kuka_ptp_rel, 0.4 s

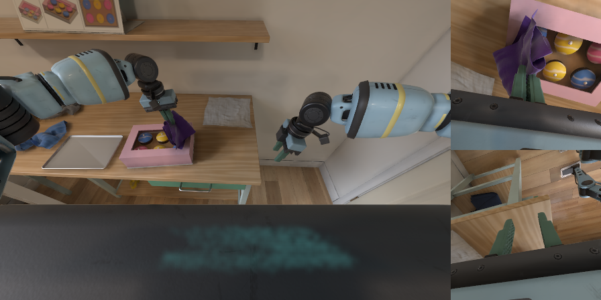R joints 106 48 -113 110 95 -61 -26, 423 -194 124, 3 21 -98, -100 9 -1, 40. L joints 100 35 -98 75 99 -79 44, 551 219 168, 1 -13 -99, -8 99 -13, 3. Torso joints 516. Base. Head 0 52. Camera 89 0 574, 62 0 -79, 0 -100 0

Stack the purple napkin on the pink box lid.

L: PTP_REL {A1 -3.37, A2 4.80, A3 2.24, A4 -0.03, A5 1.99, A6 3.33, A7 -5.65}
L: GRIP(5.6)
